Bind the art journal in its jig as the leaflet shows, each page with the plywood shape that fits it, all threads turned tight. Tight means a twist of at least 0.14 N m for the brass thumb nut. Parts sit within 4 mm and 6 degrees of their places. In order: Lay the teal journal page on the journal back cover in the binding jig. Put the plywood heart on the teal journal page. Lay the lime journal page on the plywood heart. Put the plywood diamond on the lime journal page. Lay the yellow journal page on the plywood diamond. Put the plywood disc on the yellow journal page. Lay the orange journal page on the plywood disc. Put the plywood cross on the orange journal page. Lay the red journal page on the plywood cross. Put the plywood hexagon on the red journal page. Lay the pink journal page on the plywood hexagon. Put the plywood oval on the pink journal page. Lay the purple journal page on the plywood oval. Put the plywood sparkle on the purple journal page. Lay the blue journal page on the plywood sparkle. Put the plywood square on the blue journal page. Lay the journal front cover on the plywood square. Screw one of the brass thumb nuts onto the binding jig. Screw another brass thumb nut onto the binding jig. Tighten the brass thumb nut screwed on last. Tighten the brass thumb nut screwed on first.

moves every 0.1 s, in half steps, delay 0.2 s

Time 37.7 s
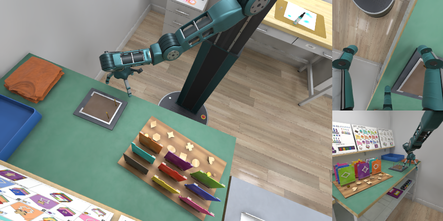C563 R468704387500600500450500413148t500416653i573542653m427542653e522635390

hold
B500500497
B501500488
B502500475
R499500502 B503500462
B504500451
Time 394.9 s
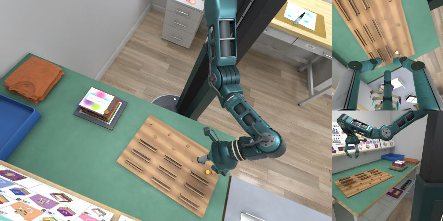C563 R563660277499600498600501508031t500475652i520512653m480512652e567618342

hold
R500506500e500506500
R499518502e500518500
R499530502e500530500
R498540499e500538500
R498550499e500544500
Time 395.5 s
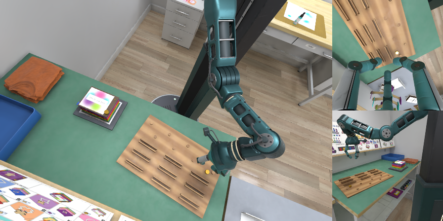C563 R563662277499600498600501508031t500475652i520512653m480512652e567621342

R500552500e499546502
R500548500e500544500
R500544500e500542500
R500540500e500542500
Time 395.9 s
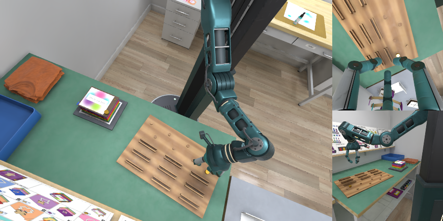C563 R562672277499600498600501508031t500475652i520512653m480512652e566630342

R500540500e500542500
R500542500e500542500
R500540500e500542500
R499542502e500544500
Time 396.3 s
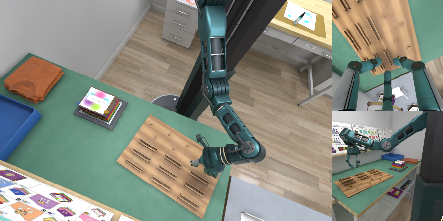C563 R562681276499600498600501508031t500475652i520512653m480512652e566639342

R500542500e500544500
R500544500e500544500
R500542500e500544500
R500544500e500544500
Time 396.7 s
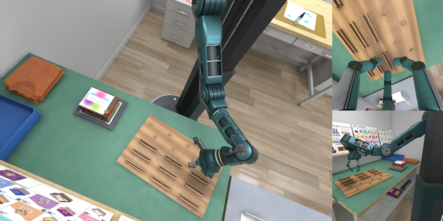C563 R562690276499600498600501508031t500475652i520512653m480512652e566648342

R500544500e500544500
R500542500e500544500
R499538502e500544500
R499528502e501538498
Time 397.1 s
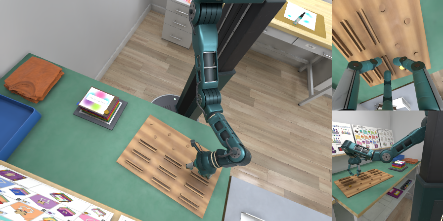C563 R562699276499600498600501508031t500475652i520512653m480512652e566657342

R500516500e501524498
hold
hold
hold
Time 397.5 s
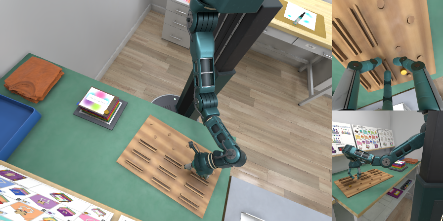C563 R562704276499600498600501508031t500475652i520512653m480512652e567663342

hold
R520500498500496500500
R542500494502490501500
R564502488502482499500
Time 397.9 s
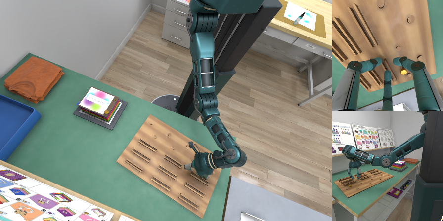C563 R563704276499600498600501508031t500475652i520512653m480512652e567662342

R575508485502478499500
R564512488502480499500
R544512492502484499500
R522508496
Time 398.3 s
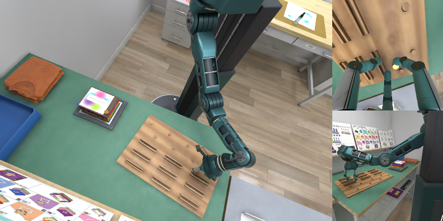C563 R576705274499600500598501521031t500475652i520512653m480512652e574657340

R511504499500496500500
hold
R502502501
hold
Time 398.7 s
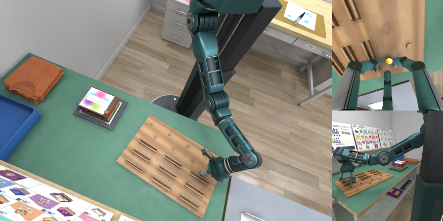C563 R580706273499600500597501526031t500475652i520512653m480512652e576655340

hold
hold
R502516501499500498500
R504530499t500503500i497498500m501499501
R504536499t500505500i495497500m503498501
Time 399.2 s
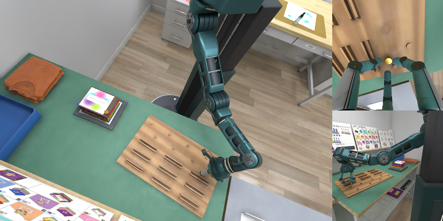C563 R581708273500600500596500526031t500475652i520512653m480512652e576656340

R502530499t500505500m504498500
R502520501t500505500i495497500m505497500
Rt500505500i495497500m505497500
Rt500505500i495497500m505497500
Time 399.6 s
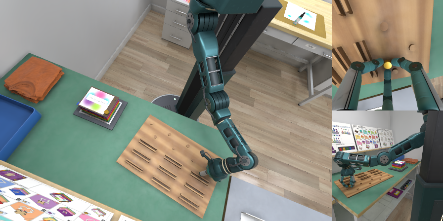C563 R581714273500600500596500526021t500481653i516509653m483510653e576656340

Rt500502499i496498498m503498498
Rt500507496i490494494m510494494
R500500500t500512493i485491490m515491490
R498492499t500514493i483490490m517490490
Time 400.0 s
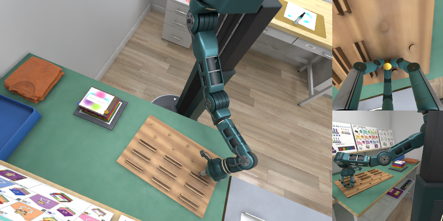C563 R582714273500600500596500526017t500482653i514508653m485509653e576656340

R498482499t500513494m516491491
R500476500
R500478500
R500486500
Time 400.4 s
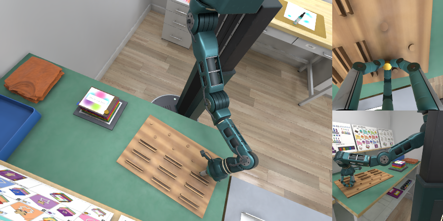C563 R581711273500600500596500526016t500483652i513508652m486508652e576656340

hold
hold
hold
R497486503
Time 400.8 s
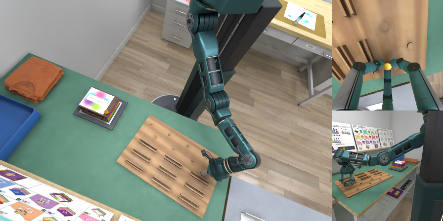C563 R581709273500600500596500526016t500483652i513508652m486508652e576656340

R489474507498498499500
R466468521498496499500
R442472539496494499500
R419482555496494499500
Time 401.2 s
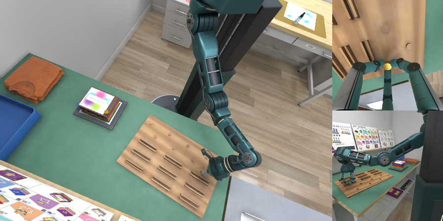C563 R579705275501600499596500528016t500483652i513508652m486508652e574659342

R406490562
R400496562498496501500
R400500562498494501500
R401502564
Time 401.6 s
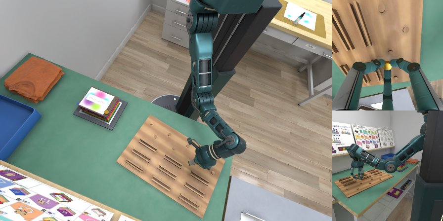C563 R561702286501600496595500531016t500483652i513508652m486508652e564674352

R403500565499496502500
R405500565
R405502567
R406500568502500501500
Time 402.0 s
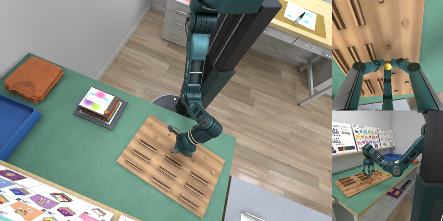C563 R540702300501600494594501534016t500483652i513508652m486508652e554684362

R406500568
R406498568504500501500
R406498568503502503500
R406496568503502503500
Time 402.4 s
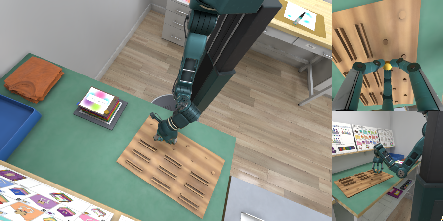C563 R521702314501600495594501534016t500483652i513508652m486508652e545689371

R408498568503504503500
R406502568503504503500
R408508568503504503500
R409516567503504503500
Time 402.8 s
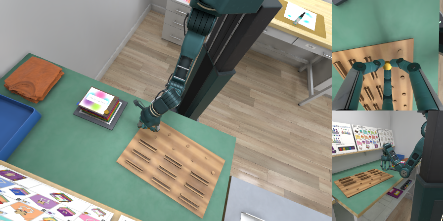C563 R502702328499600497595502532016t500483652i513508652m486508652e538691379

R414526564503504503500
R428528551501504502500
R447526536
R473516519502502501500
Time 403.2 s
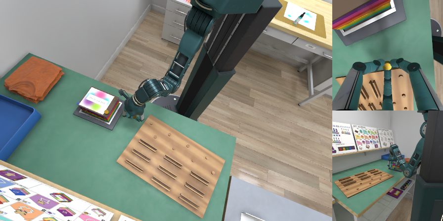C563 R484707341498600499596502529016t500483652i513508652m486508652e533693386

hold
hold
R501498498499500502500
hold
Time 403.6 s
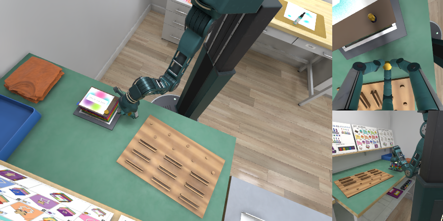C563 R481709344498600500596502529016t500483652i513508652m486508652e532693388

hold
hold
R500494500e500494500
R500484500e500482500
R500470500i484490490m515491492e500470500
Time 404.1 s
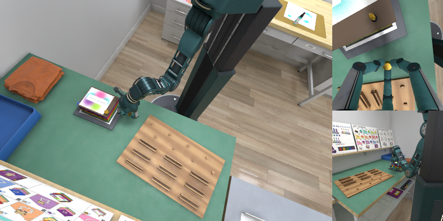C563 R481709344497600500596503529016t500483652i513508652m486508652e533693388

R500460500e498460499
R500448500e497454497
R500444500e495452494
R500450500i484490490m515490491e497454497
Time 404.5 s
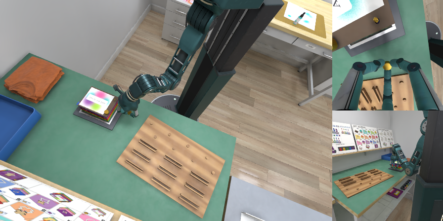C563 R481702344497600500596503529016t500483652i513508652m486508652e532685387

R500456500i484490490m515490491e500456500
R500458500i485490490m515490491e500456500
R502456501i485490490m515490491e500456500
R502456501i485490491e500456500
